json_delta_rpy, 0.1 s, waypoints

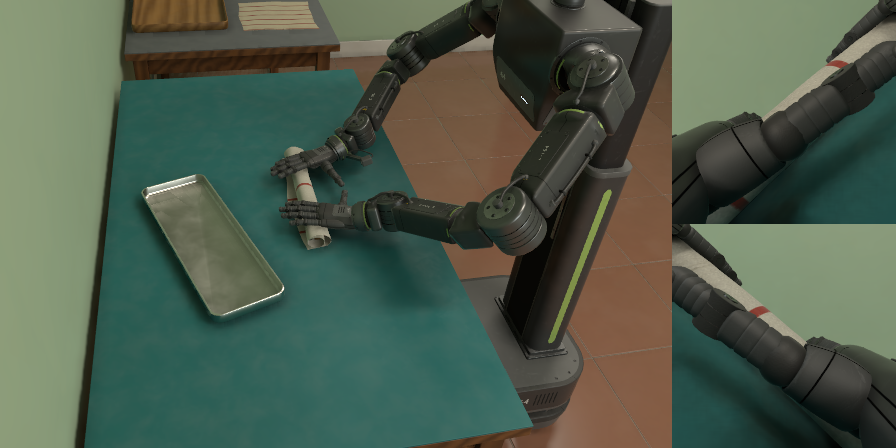R 570 -89 -22, 46 25 -85, 81 26 52, 81, tips 104 15 35, 23 121 81, 4 129 86, -14 121 81, -32 104 71. L 569 72 -21, 47 -24 -85, -82 25 -52, 81, tips 104 -15 34, 22 -120 81, 4 -129 85, -14 -122 82, -32 -104 71. Base. Camera 777 1151 895, -18 -75 -63, -98 20 4

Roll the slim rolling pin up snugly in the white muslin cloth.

{"right": {"position": {"x": 35.7, "y": 0.3, "z": 5.1}, "rotation": {"roll": 0.1, "pitch": 0.0, "yaw": -0.1}, "thumb": {"thumb_x": 0.0, "thumb_y": 0.1, "thumb_z": 0.5}, "index": {"index_x": 0.1, "index_y": 0.0, "index_z": 0.3}, "ring": {"ring_x": 0.1, "ring_y": 0.0, "ring_z": 0.0}, "little": {"little_x": -0.1, "little_y": -0.3, "little_z": 0.4}}, "left": {"position": {"x": 35.7, "y": 0.3, "z": 6.1}, "rotation": {"roll": -0.1, "pitch": -0.1, "yaw": 0.1}, "thumb": {"thumb_x": 0.4, "thumb_y": 0.1, "thumb_z": 0.1}, "index": {"index_x": 0.1, "index_y": 0.1, "index_z": 0.2}, "ring": {"ring_x": 0.2, "ring_y": 0.6, "ring_z": 0.8}, "little": {"little_x": 0.4, "little_y": 0.0, "little_z": -0.4}}, "base": {"forward": -0.2, "left": -0.2, "turn_left": 0.0}}
